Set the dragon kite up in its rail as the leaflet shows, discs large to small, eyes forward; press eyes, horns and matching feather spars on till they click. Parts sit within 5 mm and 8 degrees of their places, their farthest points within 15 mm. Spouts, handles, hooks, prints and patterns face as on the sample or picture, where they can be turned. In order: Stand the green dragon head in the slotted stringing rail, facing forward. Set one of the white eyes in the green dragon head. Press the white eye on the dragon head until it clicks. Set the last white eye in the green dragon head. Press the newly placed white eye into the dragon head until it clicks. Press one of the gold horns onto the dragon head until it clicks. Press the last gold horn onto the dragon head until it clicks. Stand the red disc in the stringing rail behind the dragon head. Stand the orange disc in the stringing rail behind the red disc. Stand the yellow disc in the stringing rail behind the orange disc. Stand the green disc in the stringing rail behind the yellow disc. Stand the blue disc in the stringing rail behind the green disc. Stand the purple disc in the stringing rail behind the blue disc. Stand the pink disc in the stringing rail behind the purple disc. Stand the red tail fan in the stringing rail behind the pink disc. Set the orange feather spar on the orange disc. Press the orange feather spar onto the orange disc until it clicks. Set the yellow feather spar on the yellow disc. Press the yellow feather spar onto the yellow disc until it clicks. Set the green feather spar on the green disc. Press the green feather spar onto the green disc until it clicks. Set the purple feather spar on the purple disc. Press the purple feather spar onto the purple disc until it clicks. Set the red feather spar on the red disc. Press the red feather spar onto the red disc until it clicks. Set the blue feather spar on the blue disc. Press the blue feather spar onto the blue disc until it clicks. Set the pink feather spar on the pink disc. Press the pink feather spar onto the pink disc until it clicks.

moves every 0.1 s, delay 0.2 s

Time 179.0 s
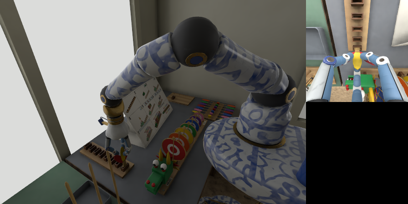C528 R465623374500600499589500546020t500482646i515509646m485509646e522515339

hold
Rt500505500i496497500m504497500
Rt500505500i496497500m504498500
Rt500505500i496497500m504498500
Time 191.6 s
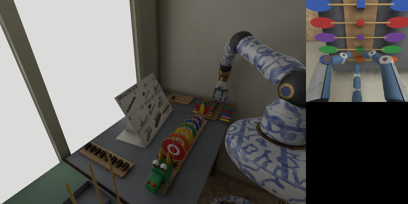C528 R614639508496600494457504590034t500475646i521512647m478513646e601532445

R500508500
R500503500
hold
Rt500502500i498499500m502499500
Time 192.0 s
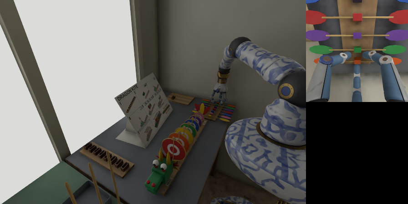C528 R614644510496600494457504590034t500475646i521512647m478513646e601537447

Rt500504500i496498500m504498500
hold
Rt500504500i496498500m504498500
Rt500504500i496498500m504498500
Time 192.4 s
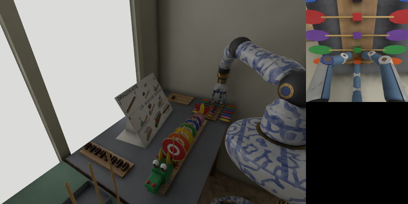C528 R614644510496600494457503590029t500478646i519511647m480511646e601537447

Rt500504500i496498500m499500500
Rt500504500i496497500m499500500
Rt500504501i496497500
Rt500504501i496497500
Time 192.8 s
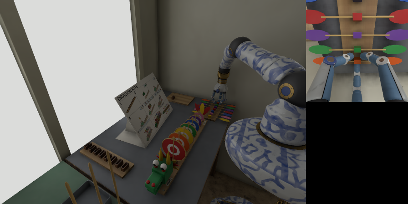C528 R614644510496600494457503590021t500483646i515509647m481511647e601537447

Rt500505500i495498500
Rt500506500i495498500
Rt500506500i495497500
Rt500505500i495497500
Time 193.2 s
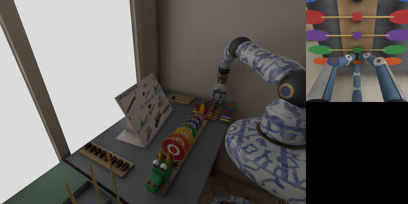C528 R614644510496600494457503590015t500488647i510506647m481511647e601537447

Rt500501499i498499499m502499499
Rt500504497i495497496m507496497
Rt500507496i492495494m510494496
Rt500509495i490494493m512493495
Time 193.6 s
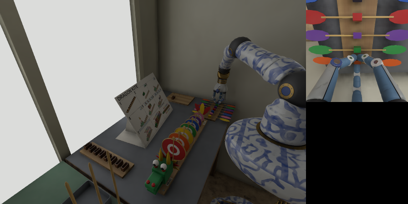C528 R614644510496600494457503590010t500491647i507504647m480511647e601537447

hold
Rm511494495
hold
hold
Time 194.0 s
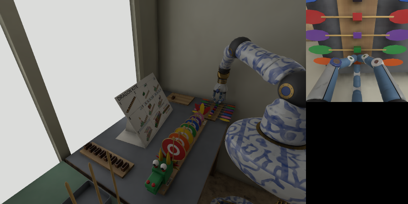C528 R614644510496600494457503590007t500493646i506503646m482510646e601537447

R500493500
R499486499
R498483498
R497482495e493485495
R495479490e489478491
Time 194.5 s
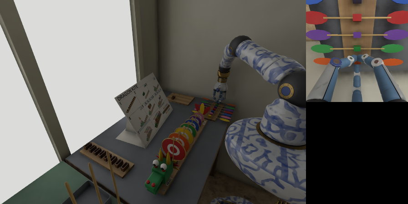C528 R614641510496600494457503590007t500493646i506503646m482510646e601535446

R490476484
R485474476
R479472468
R474473462500499500500
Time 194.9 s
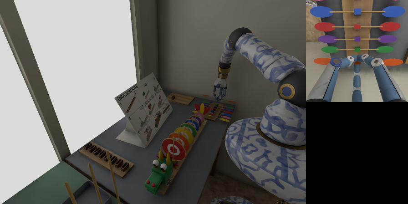C528 R611632506496600495457503590007t500493646i506503646m482510646e597526443

R471475458
R470478457
R469480457
R468482457
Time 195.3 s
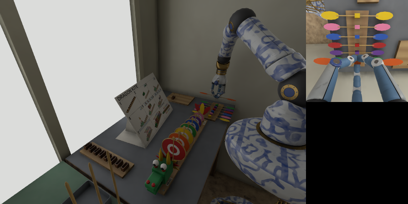C528 R601621491496600496456502590007t500493646i506503646m482510646e590508431

R467483457
R467484456
R466485456e488479464
R466486457499499500500
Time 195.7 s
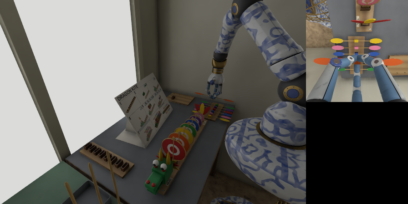C528 R587613472496600496456502590007t500493646i506503646m482510646e584494416

R466487457
R465487456
R465488457
R466489457
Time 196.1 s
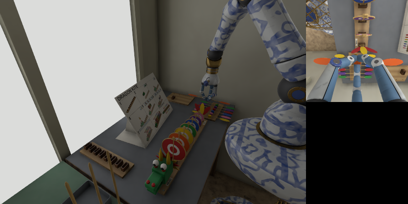C528 R573607453496600495455502589007t500493646i506503646m482510646e580485400

R465489456
R465490457499499500500
R465492457
R464493457
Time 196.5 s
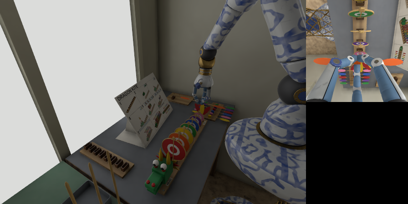C528 R558602435497600495455503589007t500493646i506503646m482510646e581479386

R465494457
R465495457
R465497457499500501500
R466501458
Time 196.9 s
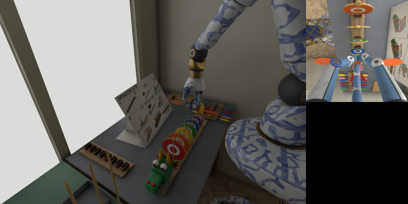C528 R543599416497600495454503589007t500493646i506503646m482510646e582477376

R468505460e486505484
R475509469
R483512479
R491512489
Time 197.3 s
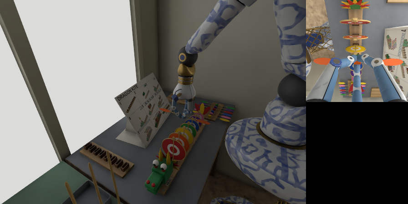C528 R528599398497600495454503589007t500493646i506503646m482510646e578478369

R496510495
R499506498
hold
hold
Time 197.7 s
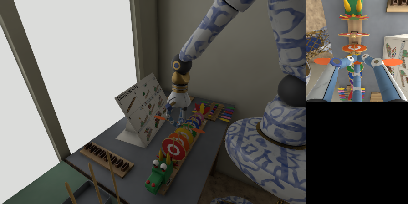C528 R523604392497600495454503589007t500493646i506503646m482510646e572480367

hold
R501501497501500498500
R502502494503500497500
R503502492503500496500
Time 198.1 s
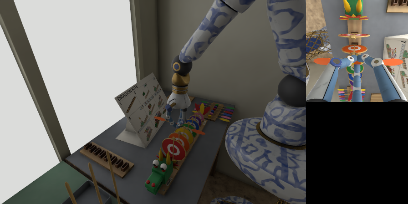C528 R524605391497600494454503589007t500493646i506503646m482510646e572481367

R504503493502500496500
R502506496
R500509498501500499500
R500509500
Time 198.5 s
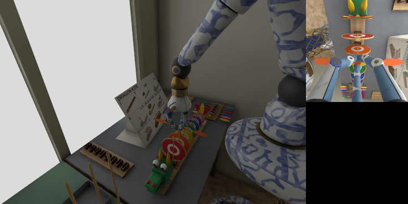C528 R525606389502600498454503589007t500493646i506503646m482510646e571481364

R500508500
R500505500
hold
hold
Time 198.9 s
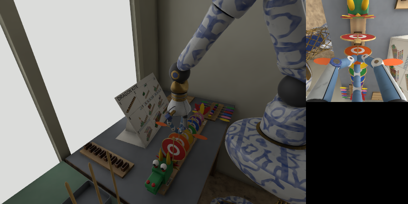C528 R525610388503600499454502589007t500493646i506503646m482510646e568483364

hold
Rt500504498i495497497m506497497
Rt500499500i499500500m501500500
Ri501500500m499500500
Rt500498500i501501500m499501500
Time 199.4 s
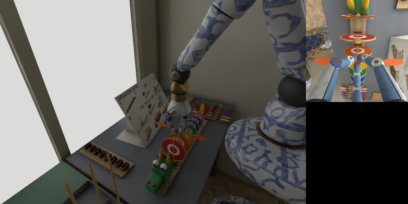C528 R525610388503600499454502589007t500493646i506503646m482511646e567483364

Rt500498500i502501500m498501500
Rt500498500i502502500m498501500
Rt500489500i511507500m493504500
Rt500487500i512507500m493504500
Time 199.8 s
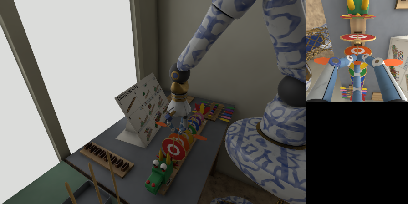C528 R525610388503600499454502589012t500490646i508504646m480512647e567483364

Rm495502500
Rm499500500
R500496500m502499500
R500490500i501501501m504498500
